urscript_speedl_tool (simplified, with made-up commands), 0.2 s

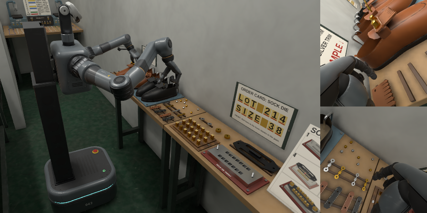R 66 532 1237, -28 92 -27, 90 34 25, 71, tips 17 -13 122, 29 105 123, 6 44 75, -13 41 67. L -178 681 1984, 18 98 12, -67 3 74, 45, tips 17 -4 123, 27 -88 125, 6 -43 74, -13 -40 66. Base. Camera 1485, 2 48 88, 100 -3 0

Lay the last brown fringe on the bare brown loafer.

right: speedl(in_tool([0.000, 0.000, 0.000, 0.00, 0.00, 0.00]), a=5)
right: rq_move(67)
right: set_thumb([0.000, 0.000, 0.000])
right: set_index([0.000, 0.000, 0.000])
right: set_middle([0.000, 0.000, 0.000])
right: set_ring([0.000, 0.000, 0.000])
left: speedl(in_tool([-0.001, -0.007, 0.013, 0.00, 0.00, 0.00]), a=5)
left: rq_move(135)
left: set_thumb([0.000, 0.000, 0.000])
left: set_index([0.000, 0.000, 0.000])
left: set_middle([0.000, 0.000, 0.000])
left: set_ring([0.000, 0.000, 0.000])
set_base([0.000, 0.000, 0.00])
